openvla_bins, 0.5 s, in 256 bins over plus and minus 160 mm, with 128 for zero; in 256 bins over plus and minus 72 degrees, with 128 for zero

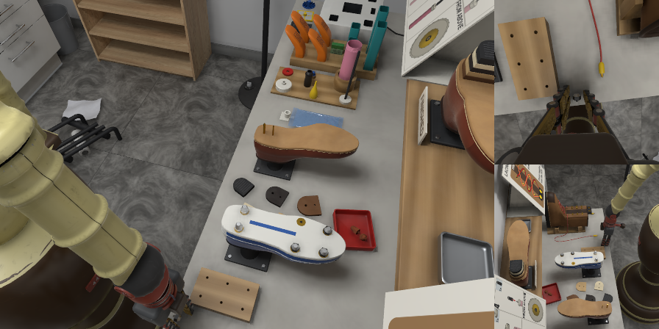R -152 334 783, 7 61 79, -37 75 -54, 30. Camera 854, -1 -59 -81

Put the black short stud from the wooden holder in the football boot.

128 128 128 128 128 128 28
